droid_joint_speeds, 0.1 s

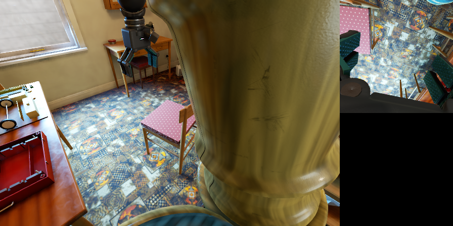R joints 170 -13 -28 115 18 -63 -35, 566 -368 1111, 0 0 -100, 0 100 0, 112. Torso joints 484. Base. Head -46 40. Camera 109 -61 1342, 53 -55 -64, -72 -70 0

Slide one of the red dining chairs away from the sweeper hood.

[0.00, 0.00, -0.01, -0.01, 0.00, -0.01, -0.01, 0.00, -0.086, 0.000, 0.000, 0.00, 0.00, 0.00]
